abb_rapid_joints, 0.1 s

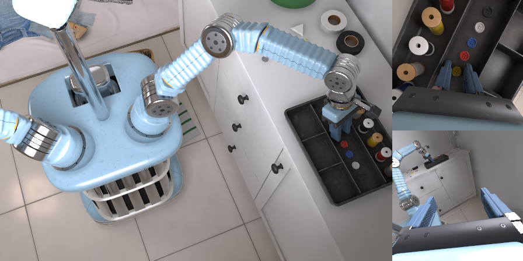R joints -34 -15 -58 97 46 91 90, 384 -313 127, 34 91 -23, 92 -37 -12, 94. L joints 79 11 47 67 -17 73 159, 426 621 23, 36 11 -92, 29 -96 0, 28. Torso joints 252. Camera 690 81 1084, -36 14 -92, 37 93 0
T_ROB_R: MoveAbsJ [-33.8,-14.6,-58.0,96.9,45.7,90.5,89.9], vmax, fine, tool0;
T_ROB_R: g_MoveTo 94.0;
T_ROB_L: MoveAbsJ [78.8,10.7,46.9,66.8,-16.5,72.8,158.7], vmax, fine, tool0;
T_ROB_L: g_MoveTo 28.2;
Set_torso [252.4];

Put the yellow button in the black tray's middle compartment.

T_ROB_L: MoveAbsJ [78.4,10.7,46.9,66.2,-16.7,73.4,158.9], vmax, fine, tool0;
